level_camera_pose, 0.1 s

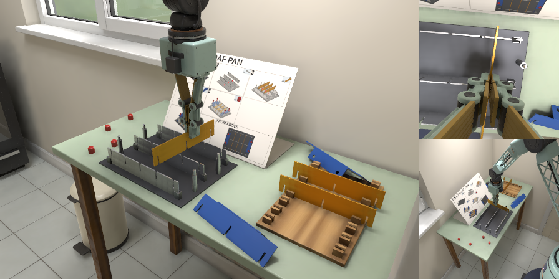R -50 409 823, 2 100 -1, 75 -2 -66, 2. Base. Camera 542, 0 47 88, 100 1 0
R488602456502600499575498434002 B500500500

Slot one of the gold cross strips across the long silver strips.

R485606458501600500578500437000
